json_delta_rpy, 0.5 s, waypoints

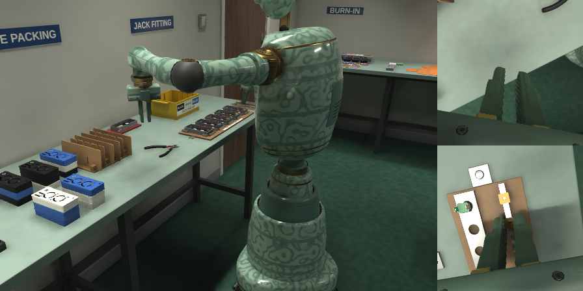R 460 -527 26, 27 -1 -96, -4 -100 0, 10. L 442 410 193, 1 0 -100, -72 -70 -1, 13. Base. Camera -357 1397 607, 42 -82 -38, -89 -46 0

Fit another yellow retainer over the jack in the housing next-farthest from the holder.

{"right": {"position": {"x": -19.9, "y": 135.3, "z": 42.4}, "rotation": {"roll": 0.1, "pitch": 4.9, "yaw": -0.1}, "grip": 0.00}, "left": {"position": {"x": -0.1, "y": 0.1, "z": 0.1}}, "base": {"forward": 0.1, "left": 0.1, "turn_left": 0.0}}
